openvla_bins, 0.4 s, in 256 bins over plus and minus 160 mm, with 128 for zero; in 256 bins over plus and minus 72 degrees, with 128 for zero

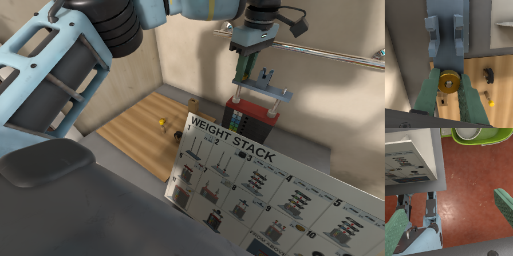R 341 138 73, -1 67 74, 89 34 -30, 110. L 146 -153 421, -1 66 75, -80 45 -40, 24. Base. Head 27 48. Camera 514, 0 -67 -74

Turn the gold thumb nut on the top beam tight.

128 128 128 128 128 128 255 128 128 128 127 185 193 0 128 128 128 128 128
